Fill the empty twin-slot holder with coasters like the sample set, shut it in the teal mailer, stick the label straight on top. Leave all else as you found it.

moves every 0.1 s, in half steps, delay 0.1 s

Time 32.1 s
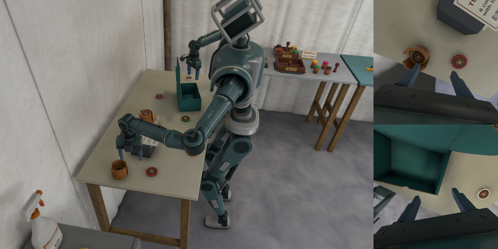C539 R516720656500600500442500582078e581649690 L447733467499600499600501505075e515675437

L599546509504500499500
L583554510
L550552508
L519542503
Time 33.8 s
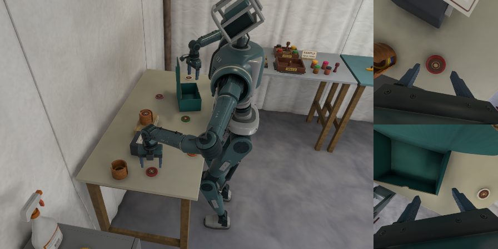C539 R516720656500600500442500582078e581649690 L464746469499600500600501505075e525672431

L502536500
L500544500500502498500
L500538500
L500526500500500500478
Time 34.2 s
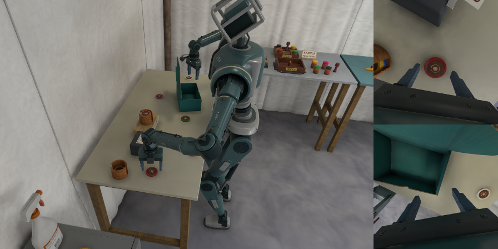C539 R516720656500600500442500582078e581649690 L464754469500600500600500504075e525676433

L500512500
hold
L500502500
hold
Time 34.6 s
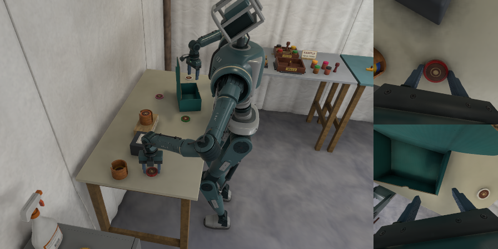C539 R516720656500600500442500582078e581649690 L464756469500600500600500504058e525677433

hold
R498506514500498500497 L500484500
R497514531500496500497 L500462500
R496526558500494500500 L494430499
R494534580500492500500 L483410497
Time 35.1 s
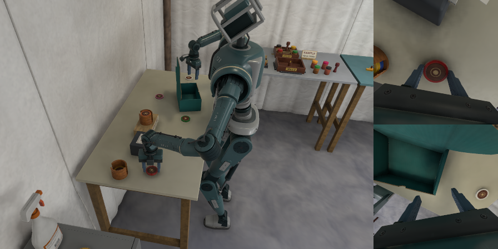C539 R515723661500600500441500581075e583649690 L464751469500600500600500504058e525673432

R492540595500490500500 L456408493
R490542597500490500500 L430424492498500498500
R491544599500490502500 L405456490
R490542597500490502500 L393484490
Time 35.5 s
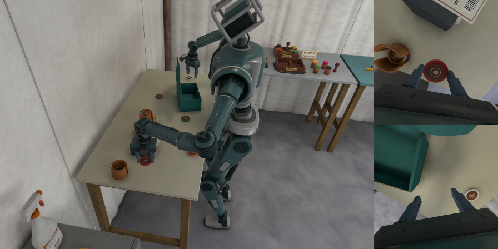C539 R514731681500600499435501576075e583649690 L453733467501600500600499504058e517674436

R493542599502488500500 L389504491
R490542597502488500500 L395512490498500502500
R492542597502490502500 L417512492
R493540588500490502500 L446508493
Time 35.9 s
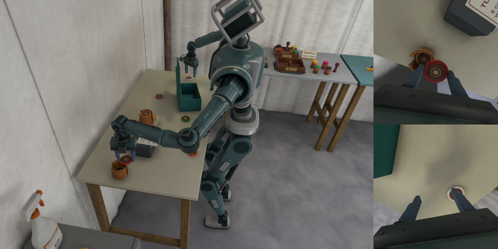C539 R512740702500600499429501571075e578653690 L431733465501600501600499504058e502679449

R496530568 L475506496
R495518543502496500500 L492502499
R498508521
L500500498
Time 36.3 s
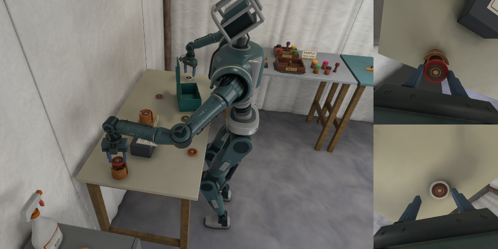C539 R511746714500600499426500568075e573657690 L426734465500600500600500504058e499679452

hold
hold
R500508500 L500510500
R498518502 L500520500
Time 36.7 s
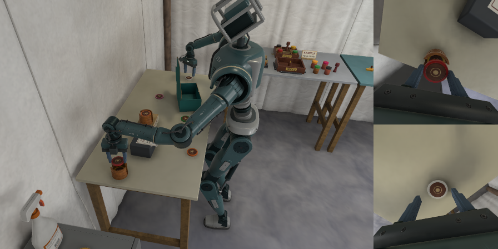C539 R511746714500600500426500567075e573657690 L426734465500600500600500504058e499679452

R497532505 L500530500
R497538505 L500536500
R499534504 L500544502
R498522502500498502479 L500550502
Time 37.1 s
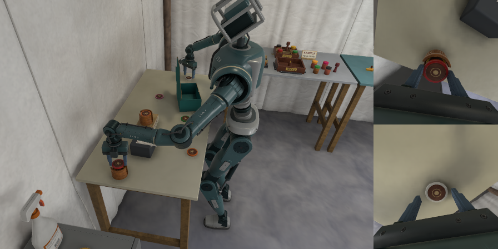C539 R510753715500600500426500568075e570661690 L426741465500600500600500504058e499682454

R498510502 L500544500
R500504502 L500532500500498500514
R500502500 L500516500
L500506500
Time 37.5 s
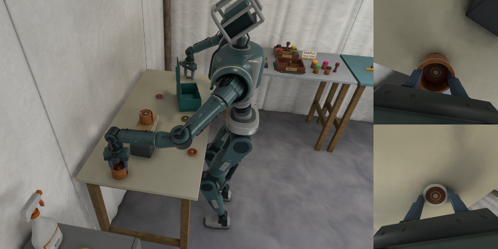C539 R510755716499600500426500567058e570661690 L426749465500600500600500505065e499684456

hold
hold
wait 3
R500486500 L500484500
R500466500 L500462500
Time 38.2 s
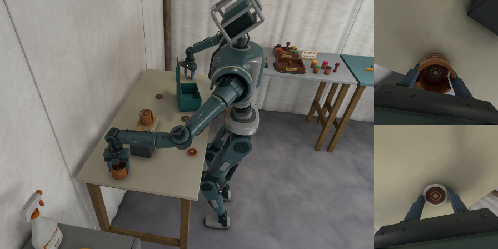C539 R510755715500600500426500567058e570661690 L426750465500600500600500505072e499684455

R498436502 L500430498
R500412500 L502408500
R500400500 L507394507e501460473
R500404500 L515396518500496500504
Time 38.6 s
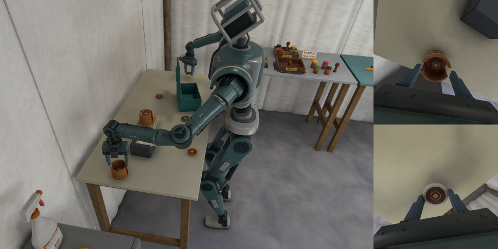C539 R510740716499600500426499567058e576654690 L426734465500600500600500505072e499678451

R500426500 L533410539502492500500
R500452500 L551432560504488501500
R500478500 L564460574506486501500
L569484583506484499500
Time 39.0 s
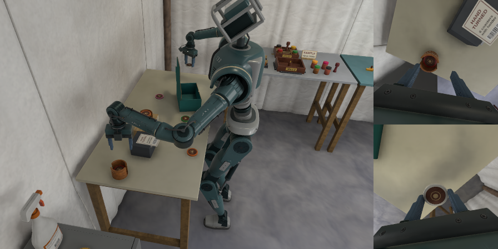C539 R510726716499600500426499567058e579651690 L434716475499600501599501512076e503675446

L572500587506482499500
L574504589508482501500
L576506586508482501500
L579506584508482499500
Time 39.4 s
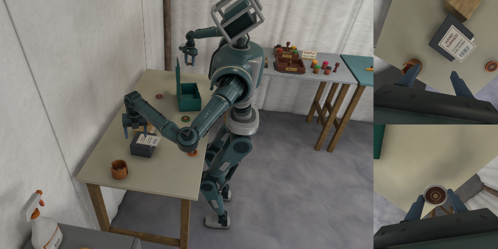C539 R510726716499600500426500567058e579651690 L449715493498600505597501524076e507679445

L583506579508484499500
L584506575508484501500
L582512577508482501500
L575520582506482501500
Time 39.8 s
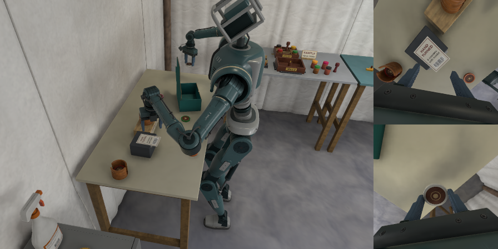C539 R510726716499600500426500567058e579651690 L466716510496600509593501536076e509684446

L566528586506482501500
L558534591506482501500
L553536592507482503500
L549538593507484503500e485540564
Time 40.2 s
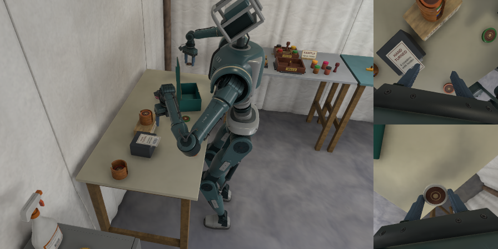C539 R510726716499600500426500567058e579651690 L480723528493599511588501548076e506695457

L549538593506484501500e481532564
L547538593506482501500e486538571
L547540593506482501500
L547538593507484503500
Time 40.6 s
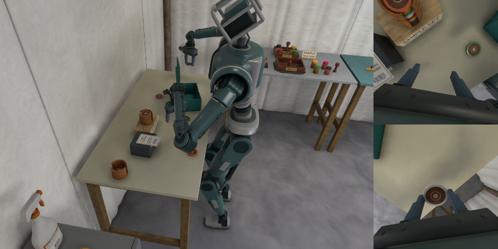C539 R510726716499600500426500567058e579651690 L490732548489599513581501559076e504703473

L547538593507484503500
L544538592507482503500
L544538592506482501500
L541534586504486501500
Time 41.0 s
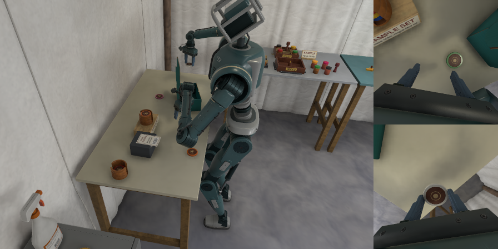C539 R510726716499600500426500567058e579651690 L500740568485598515572501569076e508712492

L534526565504490501500
L521518541504492501500
L509508519
L503502506
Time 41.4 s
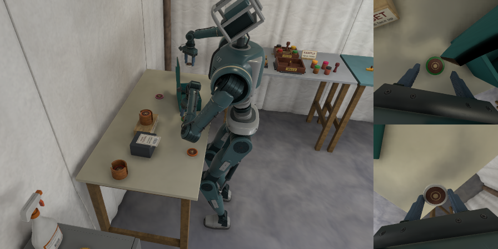C539 R510726716499600500426500567058e579651690 L506746580482597516567500574076e512715501

L500500500
hold
L498502498
L493510497
L491522495
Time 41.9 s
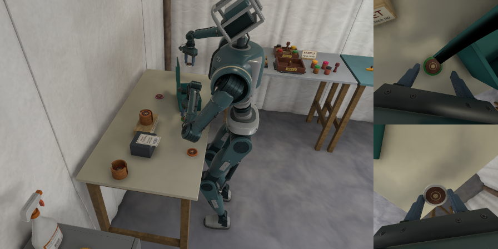C539 R510726716499600500426500567058e579651690 L506746581482597516567500574076e512715500

L491538497
L496548499
L498542500
L500530500500500502478
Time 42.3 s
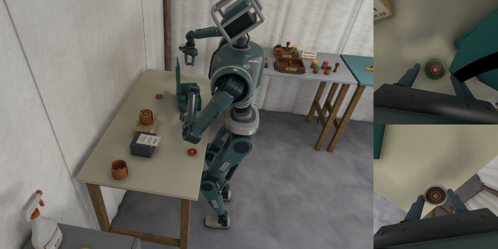C539 R510726716499600500426500567058e579651690 L504754580483597516567500574076e513716498

L500516500
L500506500
hold
hold
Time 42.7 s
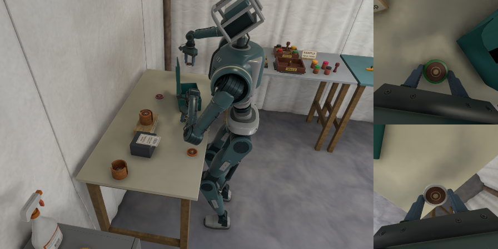C539 R510726716499600500426500567058e579651690 L504757580482597516567500574058e514716497

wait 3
L507496495
L516492487
L525492477e503500483
L532498474
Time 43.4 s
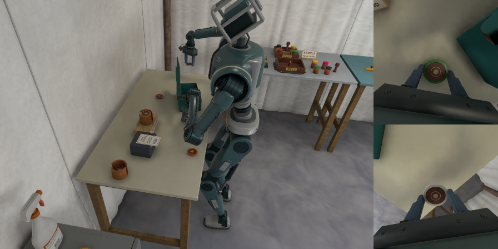C539 R510726716499600500426500567058e579651690 L506756578482597517567500574058e515717495

L525506479
L514510489
hold
L502502498500500498510
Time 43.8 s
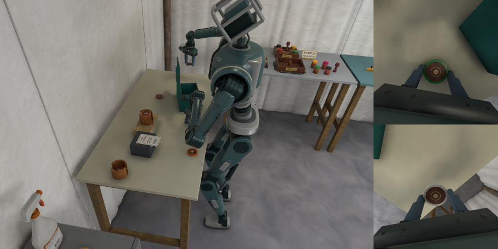C539 R510726716499600500426500567058e579651690 L511757575482597516567500574058e516717492

L502502500500500498509
L500502500
hold
hold
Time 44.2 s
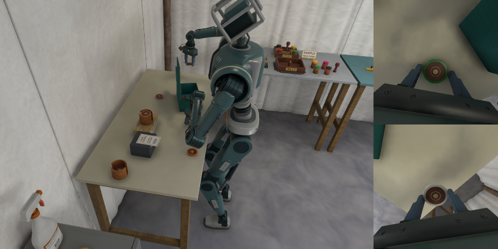C539 R510726716499600500426500567058e579651690 L511757575482597516567500574067e516717492

L500502498498500498500
L500502498495500495500
L500504500490500490500
L498504500485500484500
L500506500482500481500
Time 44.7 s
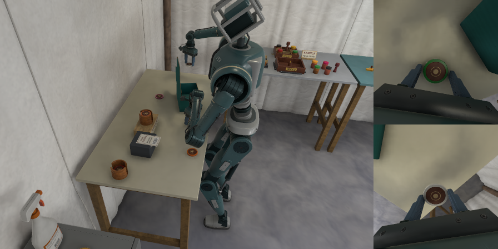C539 R510726716499600500426500567058e579651690 L511757574487599511567500574067e515717496

L500506500485500482500
L500504500488500488500
L500504500492500491500
hold
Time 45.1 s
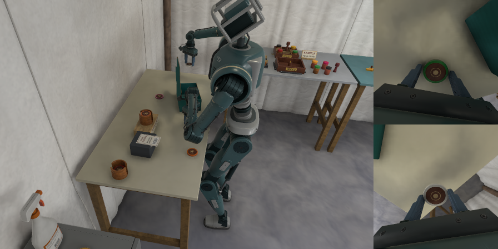C539 R510726716499600500426500567058e579651690 L511758574498600500567501574067e514716501

hold
hold
L500504500500500500487
hold
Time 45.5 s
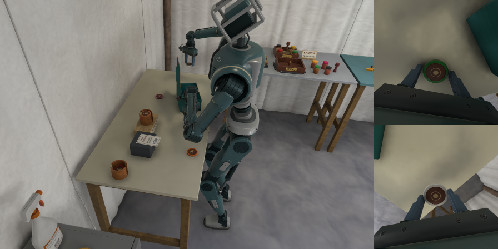C539 R510726716499600500426500567058e579651690 L511758574499600499567501574063e514716502

hold
hold
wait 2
R506500487 L500488500
R513500469 L500470498
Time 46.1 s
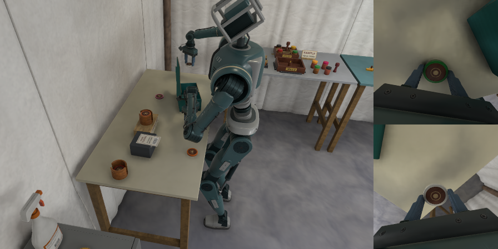C539 R510726715499600500426499567058e579651690 L511758574500600499567501574058e514716502

R525500443 L493444483e470482489
R535502419 L484426466e439460474
R538502406 L474426444500502500500e422442451
R540502404e541480491 L467436429e423430432
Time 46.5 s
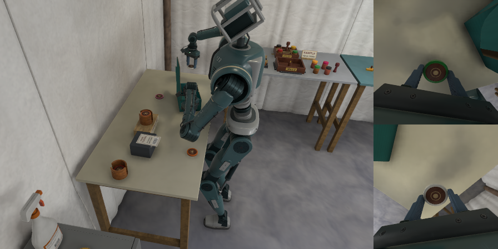C539 R516726702499600501426499567058e587645689 L509745570499600500567500574058e503709496

R542502403 L466442423e430420423
R542502403 L467444429e440414425
R544504403 L474458446e458428442
R542502401498500498500 L484474464e471444462
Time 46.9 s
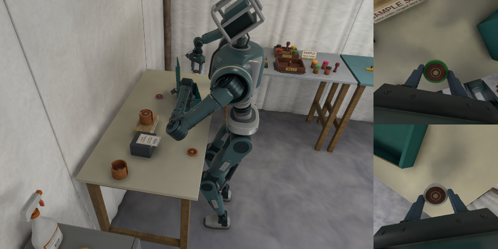C539 R525727681499600501426499567058e595641687 L501732554499600500567500574058e491692481

R540502406 L493488483
R538502412
R527502434
R517500458
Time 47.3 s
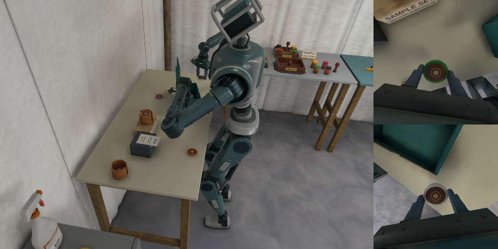C539 R533727662499600500426499567058e597639686 L500730551500600500567500575058e489689479

R509500480
hold
hold
hold
